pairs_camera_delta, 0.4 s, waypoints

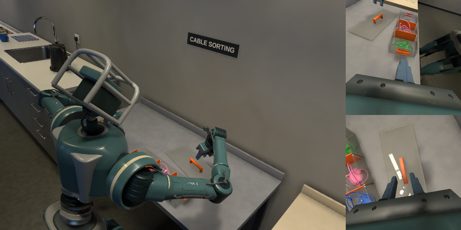R 148 215 1327, -30 59 75, 84 -21 50, 34. L -281 101 1423, 55 80 -24, -71 30 -64, 0. Base. Camera 917, 7 -88 -48

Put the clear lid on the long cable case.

R: position x=-24 y=+56 z=+58 rotation rx=+0.0 ry=+0.4 rz=+0.2 | L: position x=+0 y=+0 z=+0 grip=+1 | base forward=+0 left=+0 turn_left=+0.0
